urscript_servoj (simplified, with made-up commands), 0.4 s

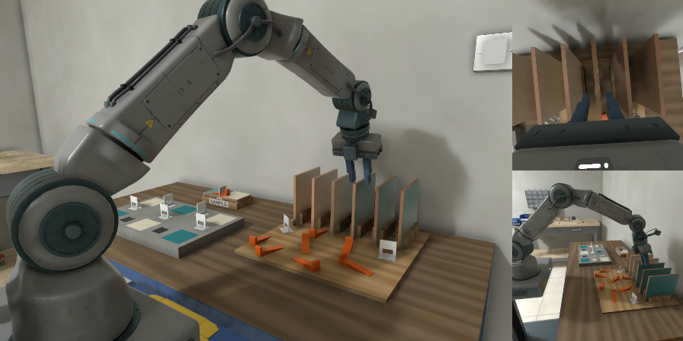R joints 16 42 3 74 3 45 -14, 732 -147 988, 34 -1 -94, -2 -100 0, 30. Torso joints 504. Base. Camera -132 -457 1202, 78 59 -21, 60 -80 -2
servoj([0.2712, 0.7248, 0.0524, 1.2879, 0.0579, 0.7896, -0.2530])
rq_move(186)
set_torso([0.504])
set_base([0.000, 0.000, 0.0000])

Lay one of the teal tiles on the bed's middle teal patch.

servoj([0.2732, 0.7409, 0.0539, 1.3097, 0.0592, 0.7510, -0.2574])
